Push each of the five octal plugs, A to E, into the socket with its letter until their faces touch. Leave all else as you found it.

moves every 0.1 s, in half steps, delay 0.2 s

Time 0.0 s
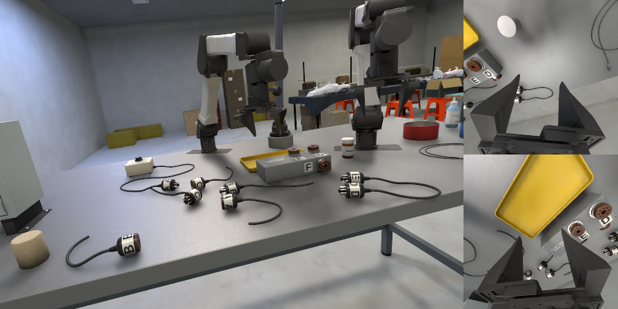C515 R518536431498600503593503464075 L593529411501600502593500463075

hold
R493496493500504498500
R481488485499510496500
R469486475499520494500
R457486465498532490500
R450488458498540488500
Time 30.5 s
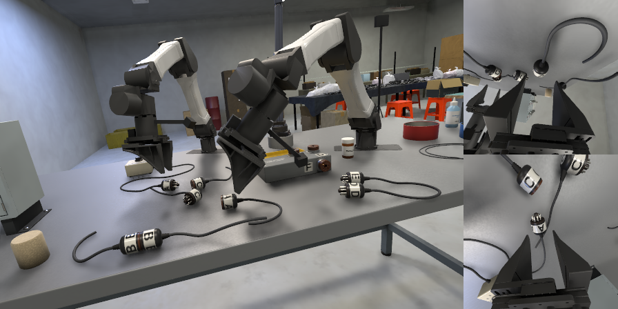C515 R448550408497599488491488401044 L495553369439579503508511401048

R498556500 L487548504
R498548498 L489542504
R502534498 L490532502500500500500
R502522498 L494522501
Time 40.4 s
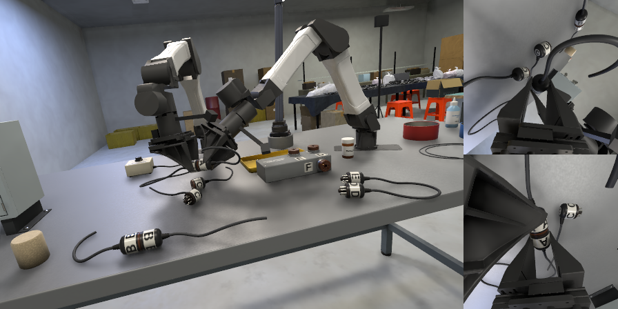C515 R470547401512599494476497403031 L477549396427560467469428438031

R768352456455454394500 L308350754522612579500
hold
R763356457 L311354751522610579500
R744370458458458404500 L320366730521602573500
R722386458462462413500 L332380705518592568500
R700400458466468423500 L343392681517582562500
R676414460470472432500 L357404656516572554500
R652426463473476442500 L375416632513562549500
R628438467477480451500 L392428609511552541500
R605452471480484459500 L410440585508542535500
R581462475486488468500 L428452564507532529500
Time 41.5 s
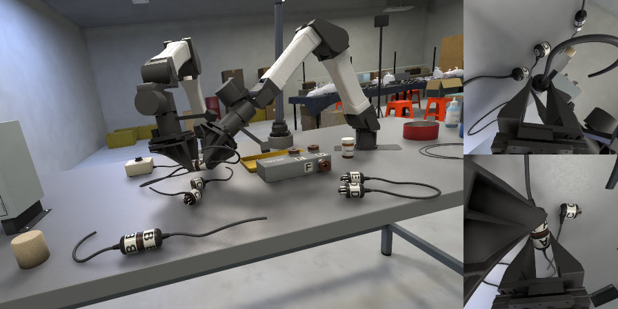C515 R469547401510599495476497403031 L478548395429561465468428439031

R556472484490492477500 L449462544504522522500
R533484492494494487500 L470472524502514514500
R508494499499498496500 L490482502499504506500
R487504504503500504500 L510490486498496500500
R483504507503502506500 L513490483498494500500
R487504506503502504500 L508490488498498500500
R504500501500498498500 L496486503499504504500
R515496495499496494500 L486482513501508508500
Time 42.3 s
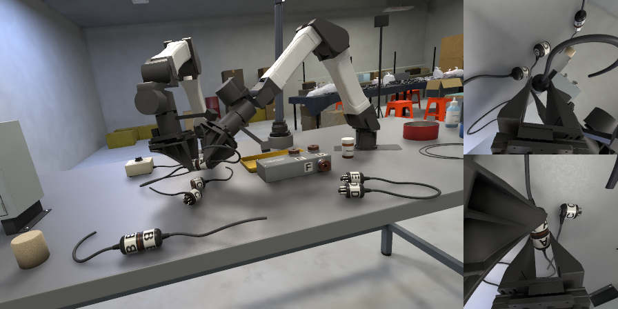C515 R468547401508600495475497403031 L479548393430561463469427439031

R513496496499498494500 L484482511
L485482509
L485480507499506508500
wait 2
R511496494497498494516 L490482502499502506500
R509494496 L493480497497500505500
R502484498498498498500 L494480499
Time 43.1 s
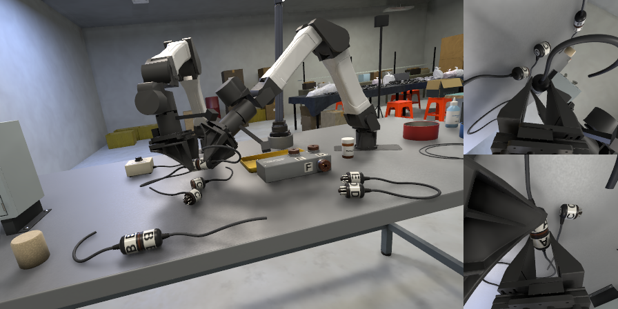C515 R469547401509599495476498403031 L479548394430561464468428439031

R496468501498500502500 L493480497497500507500
R492446503
R487432506498498502509 L495480497
R459446511496488501500 L511476492505498505500
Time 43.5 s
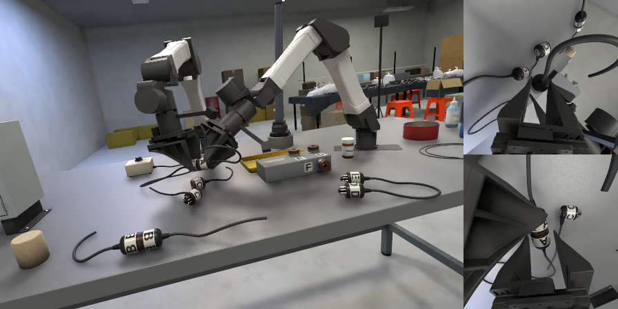C515 R468544401510599495476498403047 L479548393430561464468427439031

R430470517494476501500 L527474491511494506500
R411488516492466503500 L538474483517492505500
R412494508489458504500 L541478478521490506500
R421502502489456504500 L536482473521488506500
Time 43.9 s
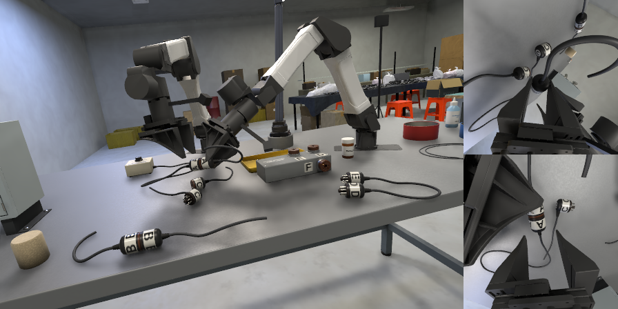C515 R463538403510599495482497402056 L481548393430562465469430436031

R429508503491454504500 L529484470523488506500
R441512500491456506500 L527492469523488504500
R453510496491454506500 L525498467525488504500
R464506492491456506500 L518490464523488506500
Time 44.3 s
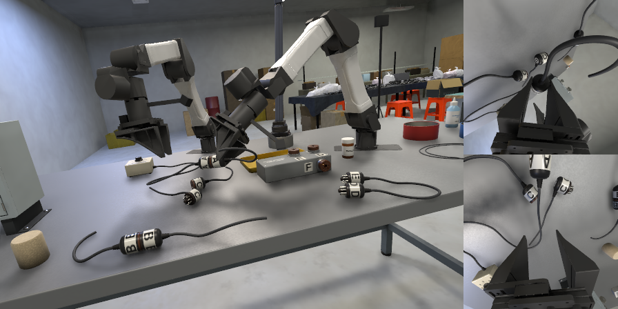C515 R449537404509599491507490401056 L488547389432566469474439425031

R473504487489456506500 L509484462522486508500
R485502482489456508500 L505486459522486508500
R496502480492454510500 L503496459523486506500
R504502477492456510500 L502502457525486504500
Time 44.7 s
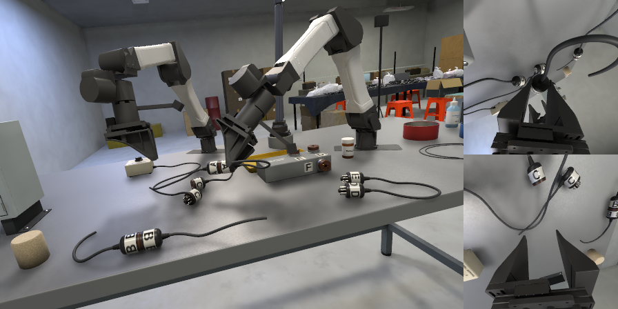C515 R443538403508599488533486407056 L493549384435572475480451415031

R516504475492454510500 L500504455525486504500
R529502470492454512500 L496502454525486506500
R539500467492456512500 L490502453523486506500
R548498461492456512500 L485506450523484506500
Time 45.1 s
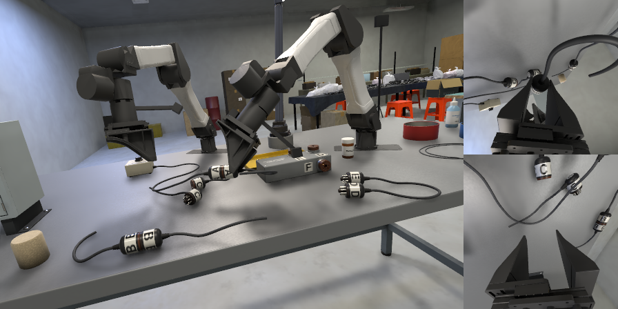C515 R443538399506599484560484422056 L495551377437575482488467406031

R556496460492456512500 L481512449523484506500
R562496460494460511500 L479522451521484506500
R561494465494466511500 L480530457518488507500
R548496473 L482534469
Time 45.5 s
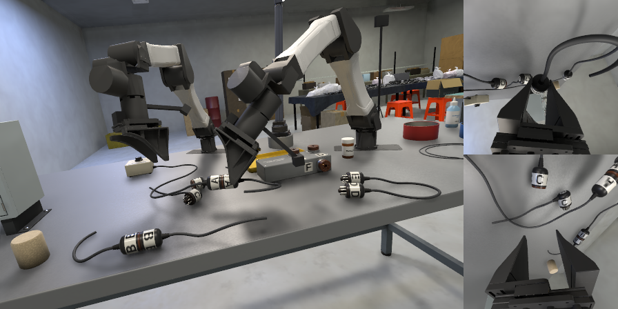C515 R452538393504598481579485441056 L494554370437577488497482402031

R531496480 L486532476
R516500489 L489520484499498504500
L489506486
L490496488
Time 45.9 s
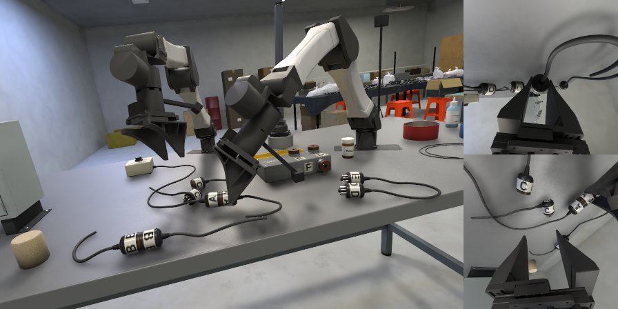C515 R459536389503598479586487451056 L492561367438578491501489401031

hold
hold
L496496491498498502511
L499502492500498502500
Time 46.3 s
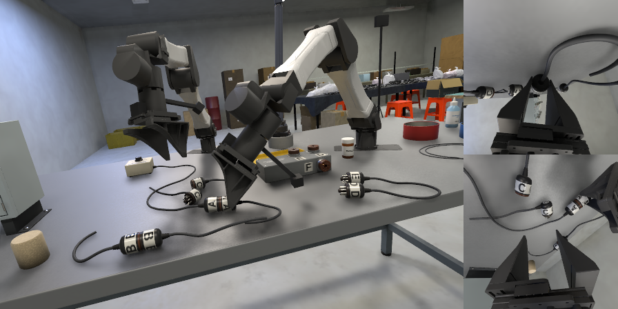C515 R460535388503597477586486451056 L492562366437577491501489401031

L501508496502498500500
hold
hold
L501504496
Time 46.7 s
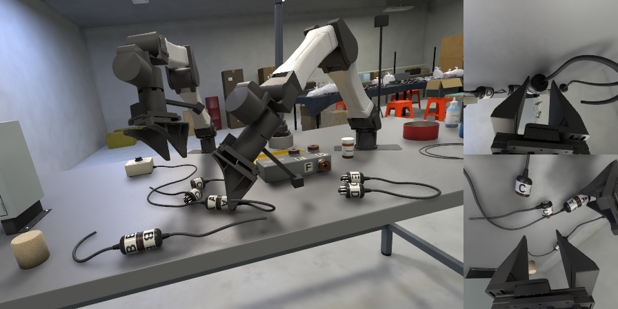C515 R460535389503597478586486451056 L492562366437577491501489401042

hold
hold
hold
L503484495500500500500
L506462497498500502500
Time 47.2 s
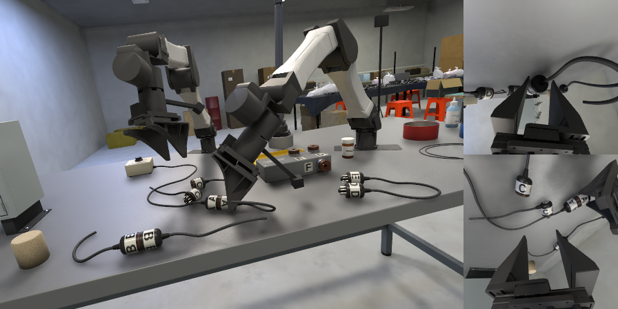C515 R460535389503597478586486451056 L492562366437577491501489401042

L512444500
R504512501504500501489 L515430503
R521514494502500502500 L523418514502492498500
R539512489 L533412527507480495500
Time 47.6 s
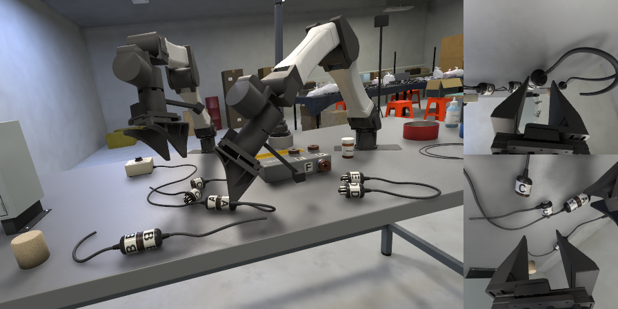C515 R460536389503598478586487451049 L494556366437577491502489401042

R548518485 L551420534514468489500
R544522484 L560434540518464489500
R532530484 L563444544518462489500
R520534484498500500500 L565448545518460489500
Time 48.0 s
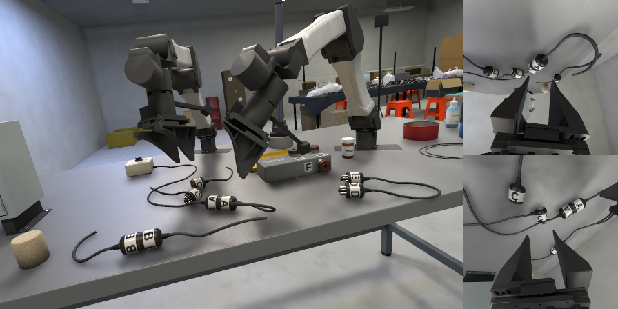C515 R466538387502598479586487451045 L501544371443581487516496401042

R506548487 L566450541518458487500
R496568489 L564450537516460487500
R492586491 L556454531514464489500
R490598492506500499500 L545458522511470492500
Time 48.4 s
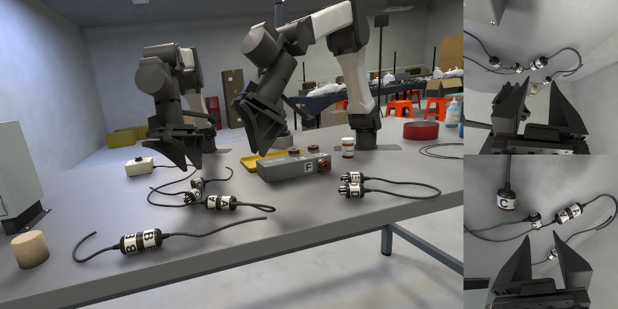C515 R468543384502597476586486451045 L511537376451585483537503407042

R489582494506500499500 L529468513
R489558496 L517478505502490498500
R493536495
R494534491
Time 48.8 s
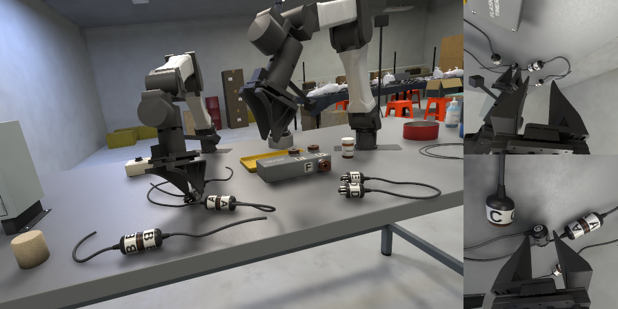C515 R467556383503598479586487451045 L518531380458589482551506414042

R495532493
hold
hold
hold
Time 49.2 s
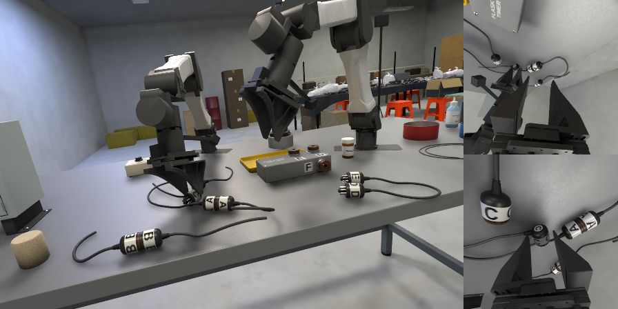C515 R467557383503598478586486451045 L518531380458589482551506414042

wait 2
R491508496500500502503
R489490496498502502500
R485490497501502504500
R486498499
R487504496
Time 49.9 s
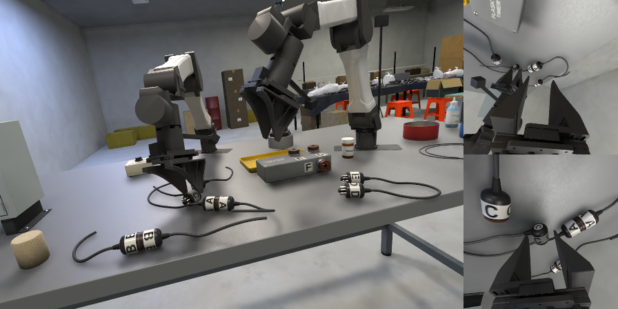C515 R466556383503598478586487451048 L518531380458589482551506414042

R493510495498502502500
R497518494
R495522497
R496524499
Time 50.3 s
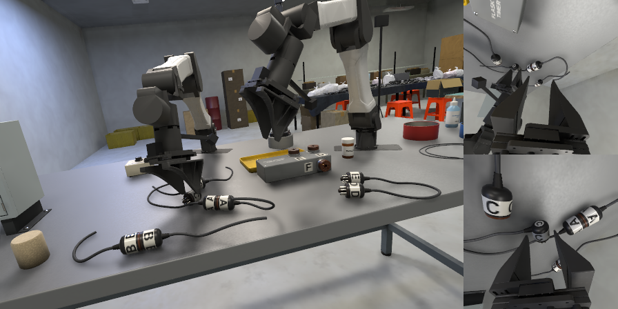C515 R466556382502598478586487451048 L518531380458589482551506414042

R500526498
R498522498
R498518500
hold
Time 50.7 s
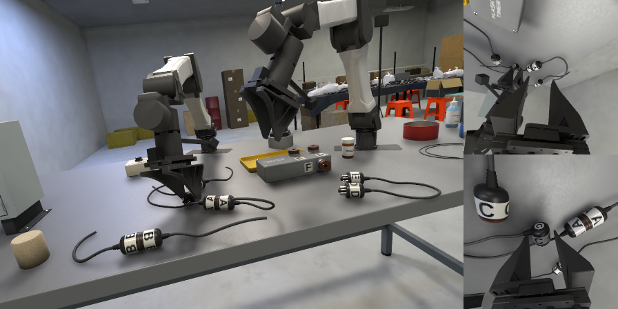C515 R466559381502597478586487450048 L518531380458589482551506414042

hold
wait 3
R498508500502500502460
R498508500502500502460
R500506500502500500463
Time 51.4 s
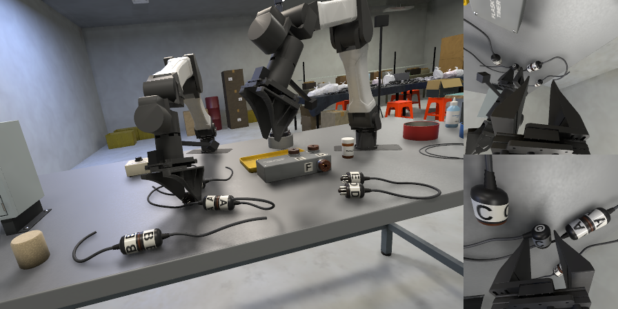C515 R466560381502597478586487450048 L518531380458589482551506414042

hold
R504502499
R506496499500500500500
R508486497496500503500
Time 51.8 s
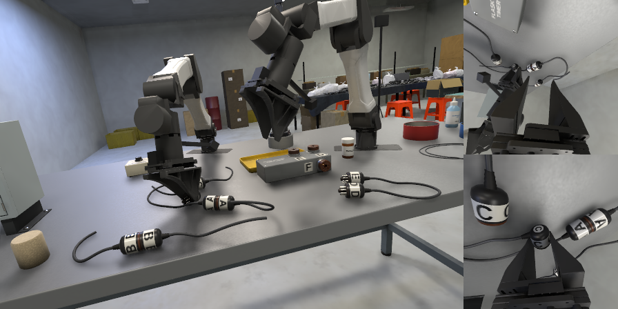C515 R466560381502598478586487450031 L518531380458589482551506414042

R511474494493500505500
R518462489486498511500
R527454483479498516500
R534450476471498521500
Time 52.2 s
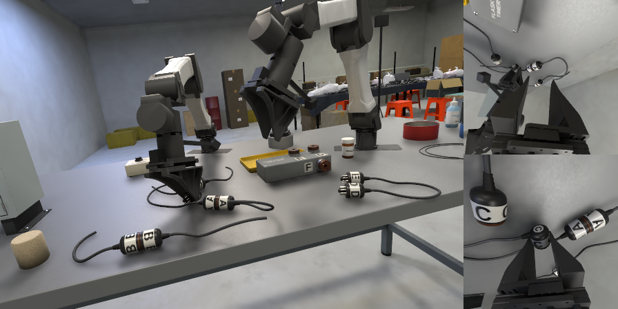C515 R467558381499597476586489451031 L518531380458589482551506414042

R538452473469498522500
R538454473469500522500
R534456476471500519500
R526440477474496513500 L504490497498498502516
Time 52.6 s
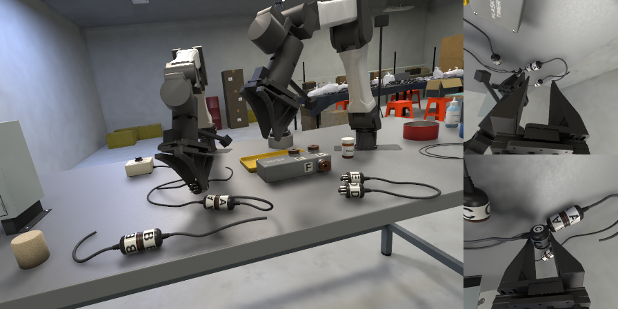C515 R472552377489592462588491453031 L518531380458589482551506414042

R519412480483486505500
R513388481487476496500
R517370481484466493500
R515366479478460492500
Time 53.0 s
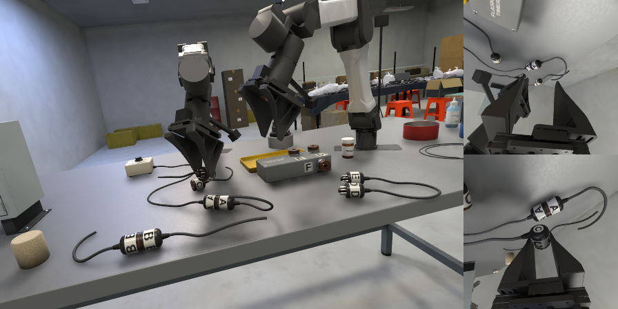C515 R476543374485586452590492458031 L518530380458589481551506414058

R507368482475458494500
R501380486473460497500 L500498500500500500500
R498398488471460499500 L496502501
R495416493470460501500 L494506501500500498500
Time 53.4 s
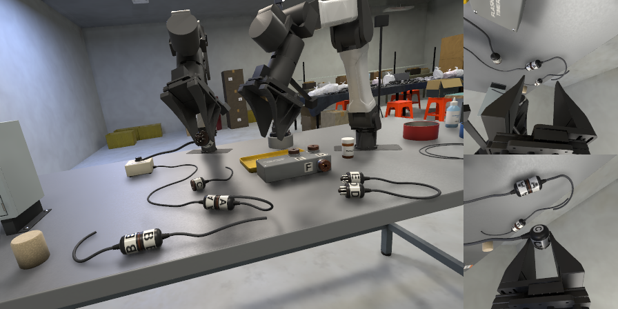C515 R479523370501581442597485481031 L518530380458589481551506414058

R490430492470460503500 L488508502
R489442494470462505500 L482510503
R485450497469464508500 L477510506
R484456501469466508500 L473508509
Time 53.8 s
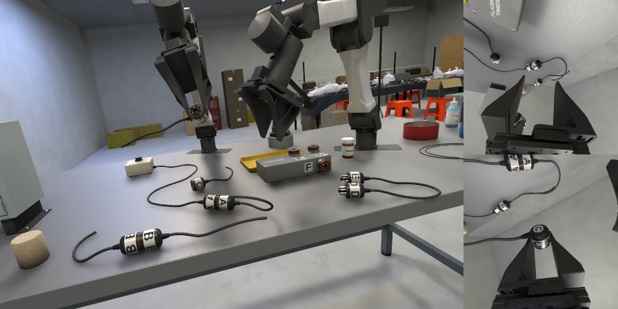C515 R477509369517570430598485510031 L517531381459589481551506414058

R482464503467466510500 L470508512
R479468508468466512500 L466508514
R478472512466468514500 L462510515
R474476513464470515500 L460510515
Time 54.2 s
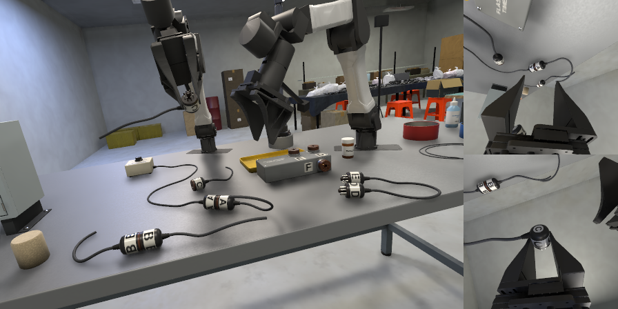C515 R475505369527559424596492529031 L513532383459589482551506414058

R472480513464470515500 L458510518498500498500
R470486516464470517500 L458512518
R471494517465472519500 L457512520
R471500519463474519500 L457514520
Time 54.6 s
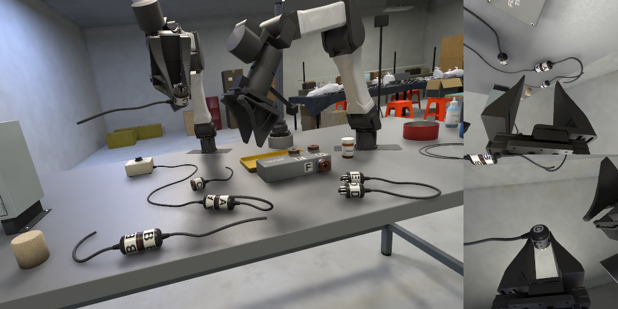C515 R471502371537547420589507545031 L507534385459589481551505414058

R469502522463474521500 L457514520500498500500
R467504522463474521500 L457516522
R465508522463476521500 L457516522500498498500
R464512525461476521500 L455516522
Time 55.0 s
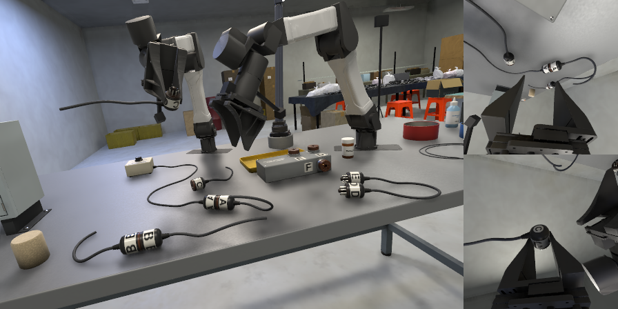C515 R465504375546534418578529556031 L499536390460590481551505414058

R462518527461478523500 L453518521
R463522529462478525500 L455520522498500500500
R463524531462478525500 L455520522
R463528531462480525500 L455520522
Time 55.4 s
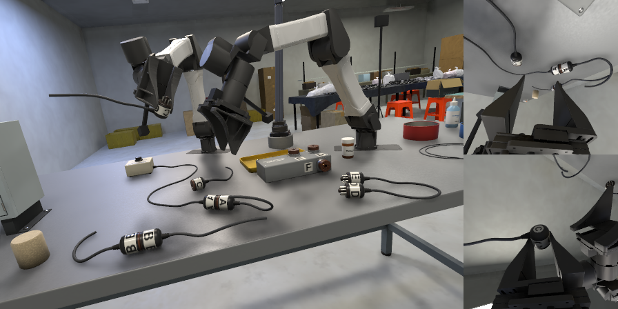C515 R459508378552525418567548557031 L493538393460590481552504414058

R459534534464480525500 L453520519
R459536534464480525500 L457522520
R459540532462480525500 L459522520
R461544531464482525500 L461526521
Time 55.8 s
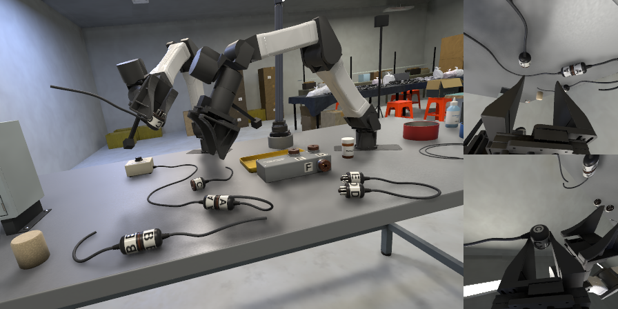C515 R453514384559516421552567553031 L485542396460589480551504414058

R463550533464482525500 L463528519498500500500
R469544532466484524500 L466532516
R473538529468486524500 L468530514
R478526522473488519500 L475528509
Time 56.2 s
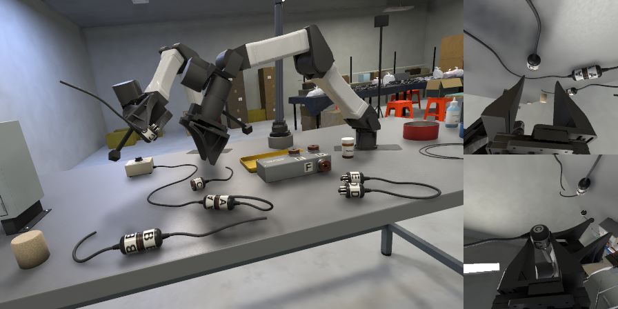C515 R445523389566508425535585540031 L478546400460589480551503414058

R482516515480492514500 L483524507
R490510510485494509500 L491520504
R493506507 L492520501
R496504503495498505500
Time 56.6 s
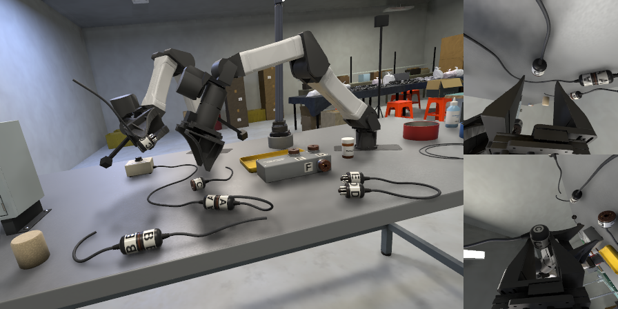C515 R442526392569505428526592531031 L475549401460589479551503414058

L500518502
R498502502
L501514504
hold
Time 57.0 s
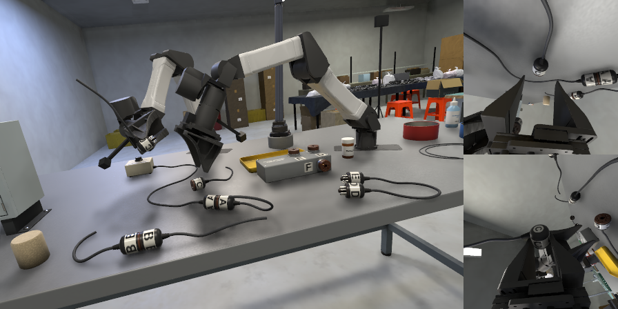C515 R442527393570505428523593529031 L474550401459589479551504414058

hold
hold
L498522502501498496490
L494534501
L492546501
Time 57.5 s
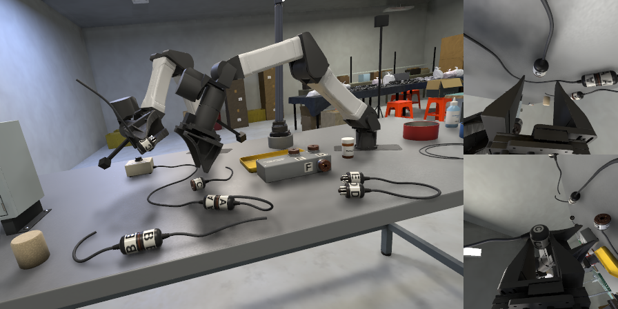C515 R442527393570505428523593529031 L474550401459589479551504414058

L490552500
L487548498
L489542498
L494532499
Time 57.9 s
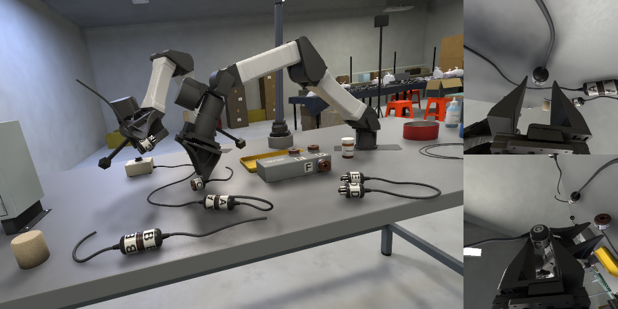C515 R442527393570505428523593529031 L474556401461590480552503414048

L498522500
L500516502
L502514502500500498500
L502514502
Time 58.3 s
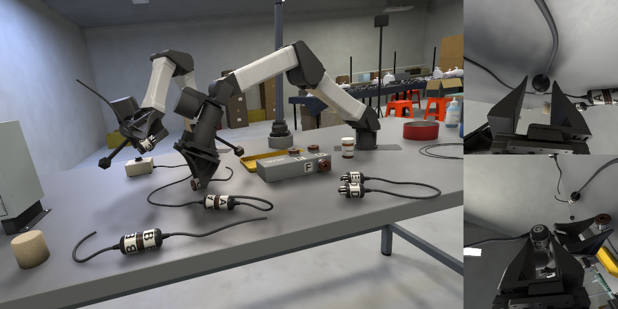C515 R442527393570505428523593529031 L472561401460589479552504414048

hold
hold
L500508502500500498460
L500508502500500498460
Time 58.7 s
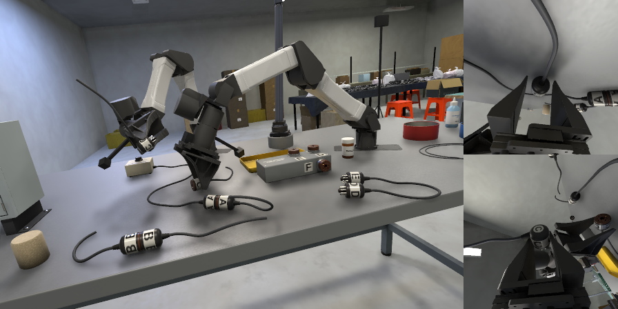C515 R442527393570505428523593529031 L472561401460589480552503414048

L500508502500500498468
hold
L500504500
R500496500 L498494500500500500500
R502494498498500502500 L494480501500500502500
